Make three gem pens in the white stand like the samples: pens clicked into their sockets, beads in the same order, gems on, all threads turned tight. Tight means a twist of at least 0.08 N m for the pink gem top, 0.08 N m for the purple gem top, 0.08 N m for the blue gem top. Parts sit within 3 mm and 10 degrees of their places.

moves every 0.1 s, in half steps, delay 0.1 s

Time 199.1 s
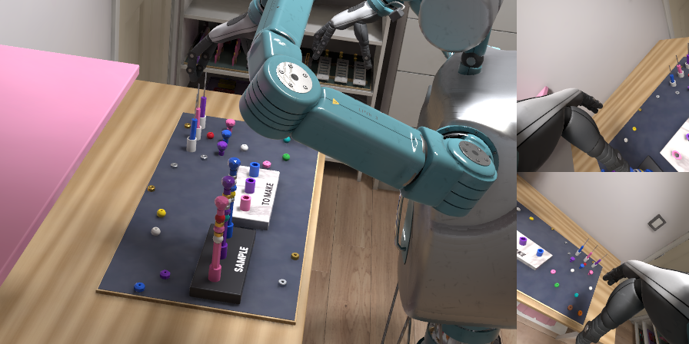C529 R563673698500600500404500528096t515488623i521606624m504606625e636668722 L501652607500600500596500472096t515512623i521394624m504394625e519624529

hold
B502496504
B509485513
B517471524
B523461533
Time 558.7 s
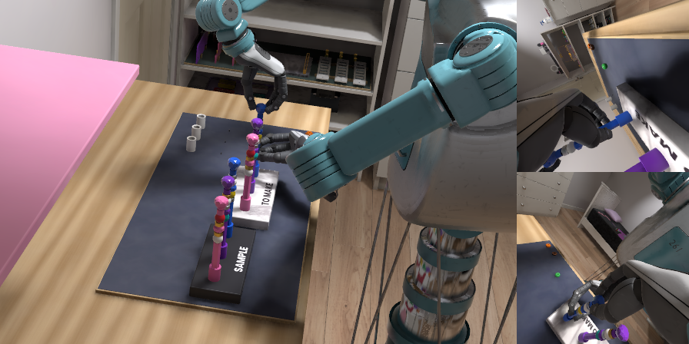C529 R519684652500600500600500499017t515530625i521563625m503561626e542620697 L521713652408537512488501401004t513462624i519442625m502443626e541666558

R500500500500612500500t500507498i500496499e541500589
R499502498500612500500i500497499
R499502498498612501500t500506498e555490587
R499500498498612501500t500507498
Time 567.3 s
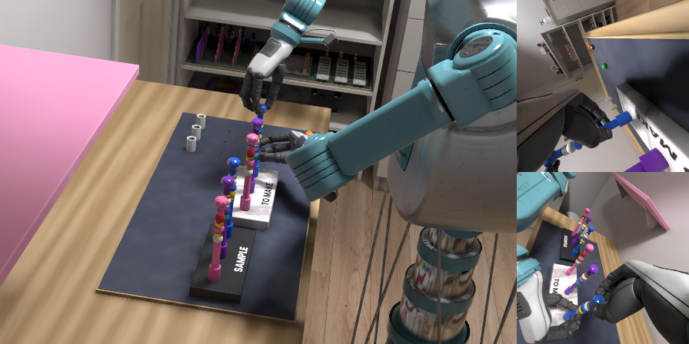C529 R520684652501600500423501436016t515530624i521562625m504561625e564608730 L521713652408537512488501401004t513462624i519442625m502443626e541666558

R494500500500606500500e456536456
R494500500499610503500e441522436
R496500500501612502500
R496500502500610500500
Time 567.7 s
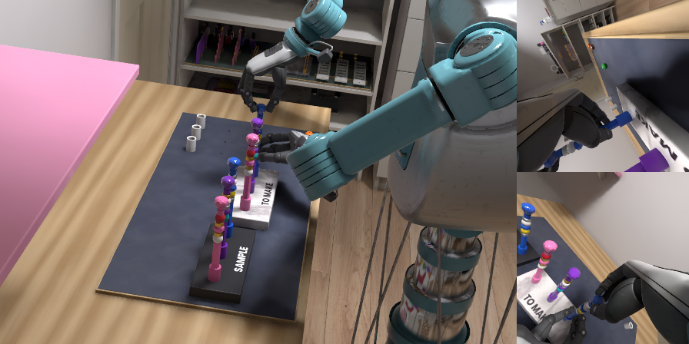C529 R519684652500600500400500507016t515530625i521562625m504561625e556615722 L521713652408537512488501401004t513462624i519442625m502443626e541666558

R498500501500576500500
R498500501503534501500
hold
hold
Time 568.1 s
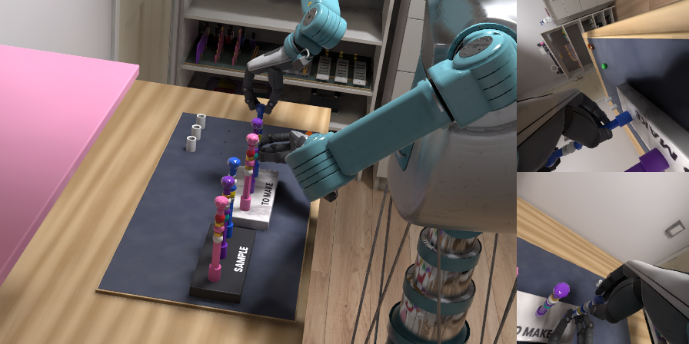C529 R519684652500600500413500549016t515530625i521562625m504561625e548620710 L521713652408537512488501401004t513462624i519442625m502443626e541666558

R498500501500498500500t501508498i500495499 Lt504468484m503513493
R498500501500488500500t500503500i500498500m500499500e505488511
R498500501499452498500t500499500i500501500m500501500
R498502501499412498500t500499500e545472572
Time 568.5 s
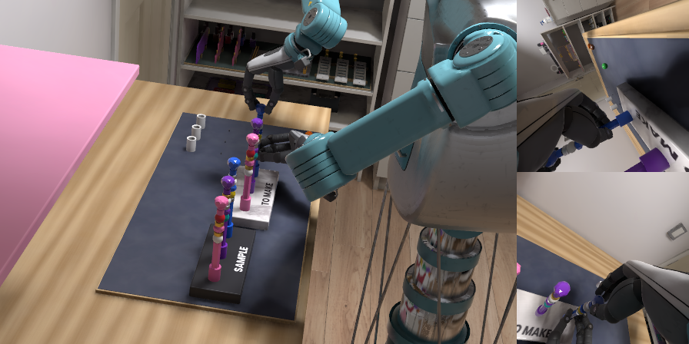C529 R519684652500600500410500543017t515529625i521562626m503561625e548620711 L520713652408537512488501401004t513462624i520442625m505443626e541666558

R501502502500392500500t500499500i500502500m500502500
R503500501500388500500t500498500i500503500m500503500
R503500501500388500500t499496499i500505500m500506500e557468559
R503502501499392498500t499494499i500506500m500507500e537450532
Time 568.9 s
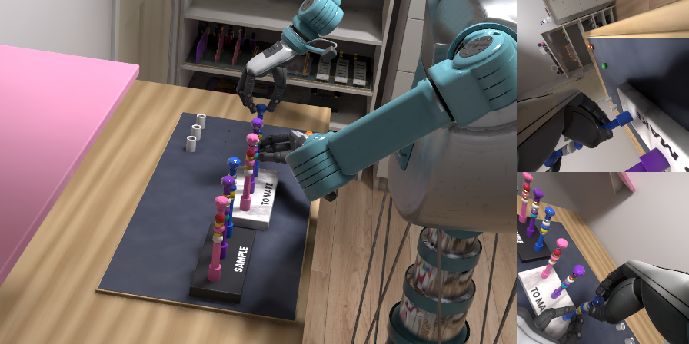C529 R519684652500600501405501469022t515527625i521564626m503564625e558615726 L520713652408537512488501401004t513462624i520442625m505443626e541666558

R500500500497412499500t500496500i500505500
R498498501496434500500t500499500e505452496
R498498501498446501500
R498498501500450500500m501501500e494484492
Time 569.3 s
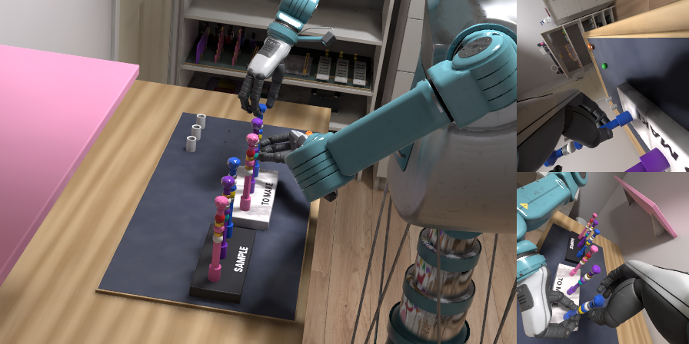C529 R520684652500600500438500421032t515523625i521570626m503570625e563605729 L520713652408537512488501401004t514462624i520442625m506443626e541666558

R498502501500446500500e497526503
R498502501500440500500e502562514
R501502502500436500500e497580508
R501500502500432500500
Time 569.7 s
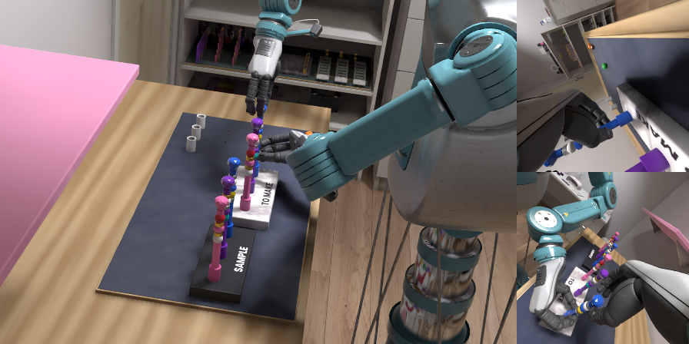C529 R519684652500600501474501403032t515523624i521570626m504571625e563608729 L520713652408537512488501401004t513462624i520442625m506443626e541666558

R501500502500416500500
R500500500500398500500
R500502500499388498500
R498502501500386500500e440514417 Lt504467484i500522490
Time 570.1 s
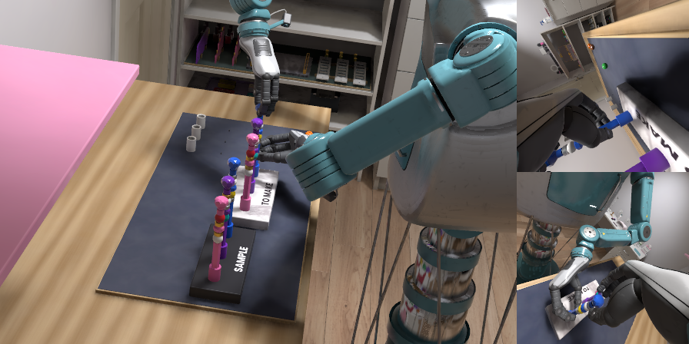C529 R520684652500600500537500407032t515523624i521570626m504571625e557620724 L520713652408537512488501401004t514462624i520442625m506443626e541666558

R498500501500386500500
R499500503503386501500e451492408
R497502503503388501500e458484409
R496502502503388501500
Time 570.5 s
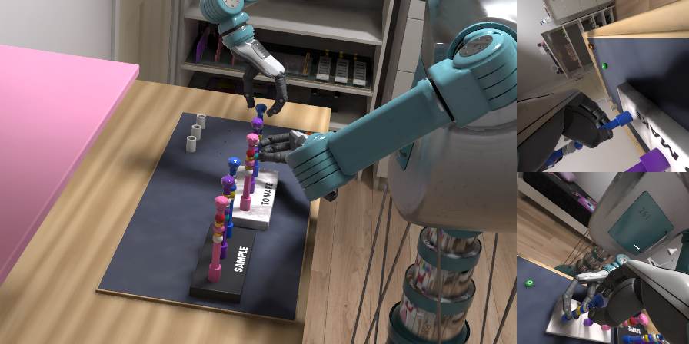C529 R520684652500600499593499464032t515523624i521570626m504571625e546622707 L520713652408537512488501401005t514462624i520442625m506443626e541666558

R496502502503386501500e477486427
R496500502503394501500
R497500503503432501500
hold
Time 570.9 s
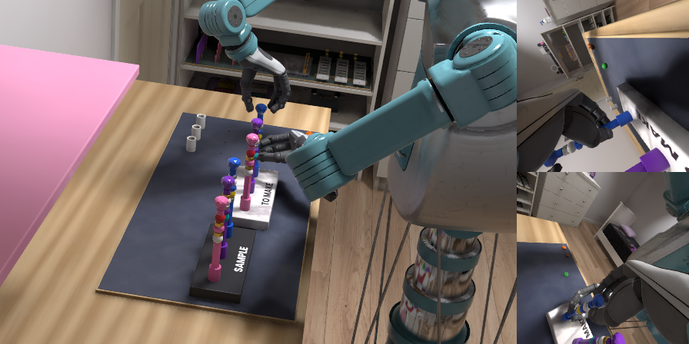C529 R519684652501600500592499539032t515523624i521570626m504571625e540619692 L520713652408537512488501401005t514462624i520442625m506443626e541666558

R497502503501496502500
R498500501
Lt505467483
Rt500505500i500494500m500495500
hold
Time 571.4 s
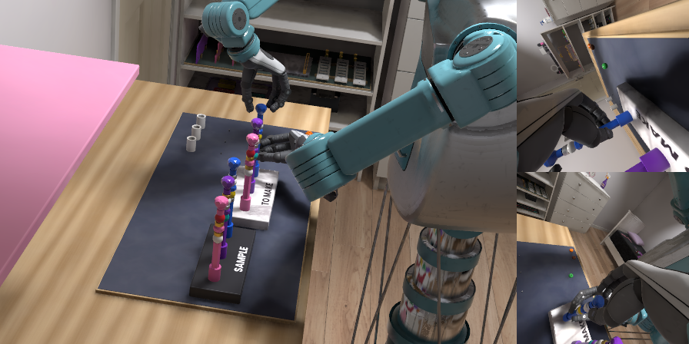C529 R519684652500600500590500543032t515523624i521570626m504571625e540619690 L520713652408537512488501401005t514462624i520442625m506443626e541666558

Rt500505500i500494500m500495500
Rt500505500i500494500m500495500
Rt500504500i500494500m500495500
Rt500504500i500496500m500495500
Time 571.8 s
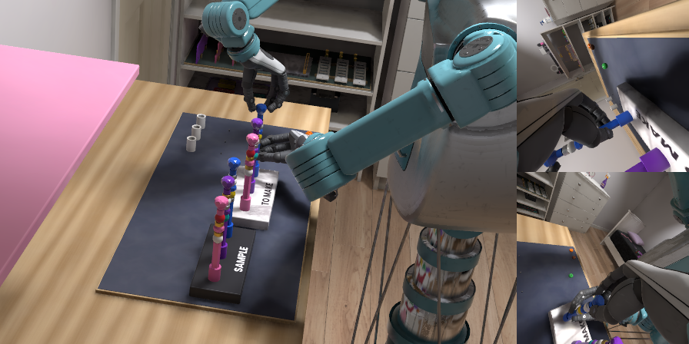C529 R519684652500600500590500543020t515529624i521564626m504565626e540619690 L520713652408537512488501401005t514462624i520442625m506443626e541666558

Rt500501499m500499499
Rt501505498i500496498m500499499
Rt501509497i499493497m500498498
hold
R500500500500524500500
R500500500500568500500e507506527
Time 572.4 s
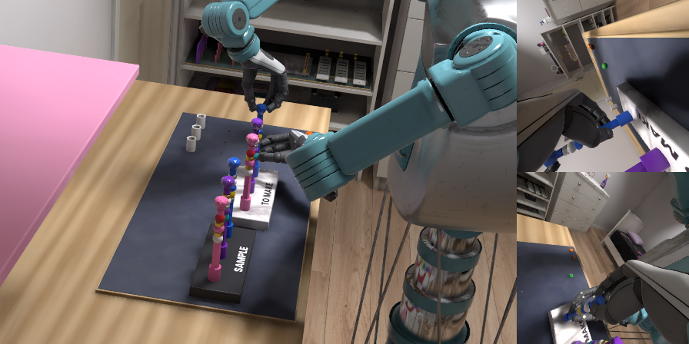C529 R519684653500600500590500543016t515530624i521561625m504562625e540619690 L520713652408537512488501401005t514462624i520442625m506443626e541666558

R500500500500600500500
R500500500498610501500i500494499e522506569
R500500500498612501500
R499500498500612500500e537500584
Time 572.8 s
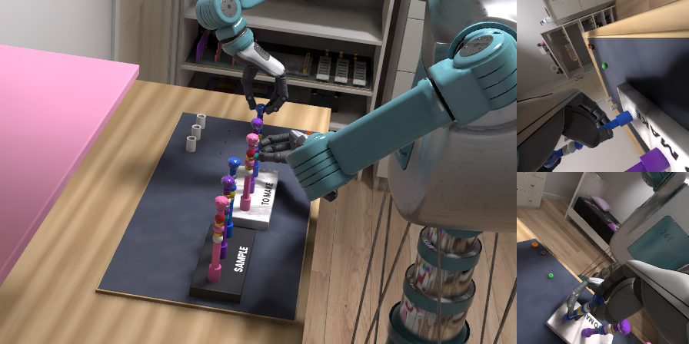C529 R519684652500600500598501483016t515530624i521561625m504562625e543620700 L520713652408537512488501401005t514462624i520442625m506443626e541665558

R499502498499612498500
R499502498498612501500e554492588
R497502499498612501500
R497500499500612500500e558474571
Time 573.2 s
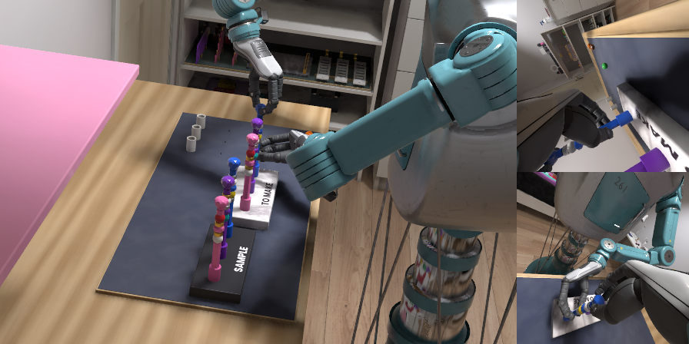C529 R520684652500600501555501416016t515530624i521561626m504562625e552620718 L520713652408537512488501401005t514462624i520442625m506443626e541666558

R497500499500602500500
R497502499498582501500e529452527
R496502500498568501500
R496502502500564500500
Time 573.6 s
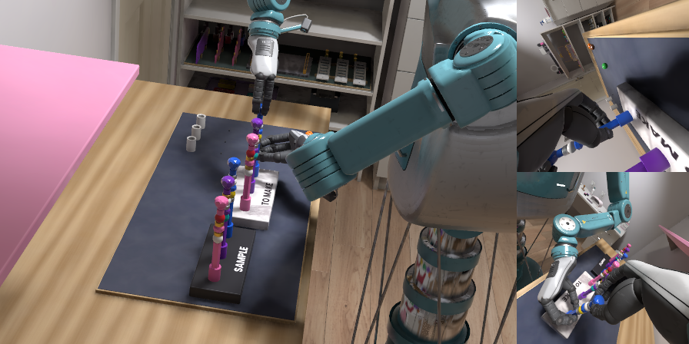C529 R520684652500600501486501401016t515530624i521561626m504562625e562613729 L520713652408537512488501401005t514462624i520442625m506443626e541666558

R498502501500562500500e506470500
R500502500500558500500
R498500501500558500500
R496502500500560500500
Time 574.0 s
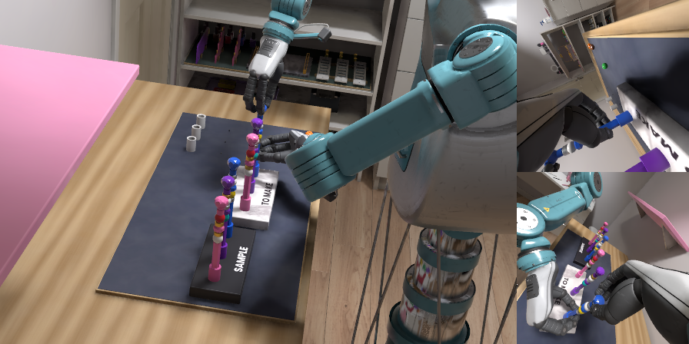C529 R520684652500600501445501416016t515530624i521561626m504562625e564606730 L520713652408537512488501401005t514462624i520442625m506443626e541666558

R496502500500574500500
R496500502500590500500 Lt506467483i500521490m499514492
R494500500498604501500
R494500500499610503500e444530439
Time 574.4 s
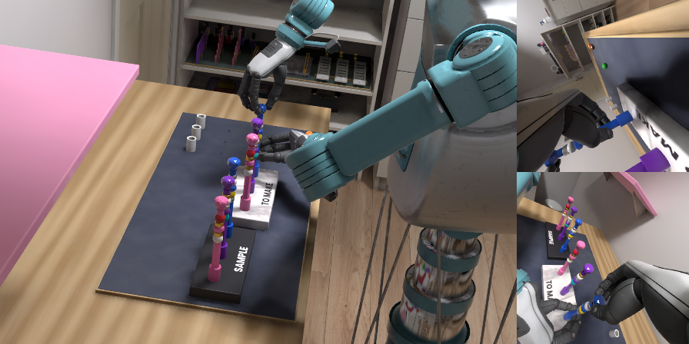C529 R520684651501600501411501455016t513530624i522561626m504563625e562613729 L520713652408537512488501401004t514462624i519442625m505443626e541666558

R496500502501612502500 Li502523489m501511493
R496500502500612500500t506508499i499494498m500499500e439526410
R497502503502582499500
R499500503503538501500 Li500522490m502511494
